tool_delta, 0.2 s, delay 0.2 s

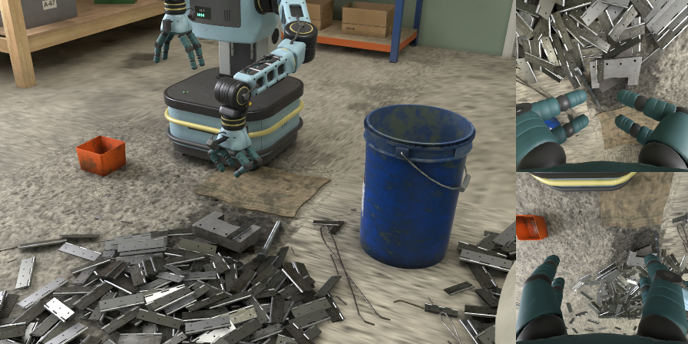R -229 453 1579, 0 100 0, 87 0 -49, 112, tips 19 -66 131, 19 66 131, -19 66 131, -19 -66 131. L -62 668 1280, 0 100 0, -77 0 63, 33, tips 19 24 109, 19 -25 109, -19 -25 109, -19 25 109. Camera 909, 0 46 89, 100 0 0

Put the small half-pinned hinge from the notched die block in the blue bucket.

R500500547 L499500547500500500501t500500500i500500500m500500500r500500500
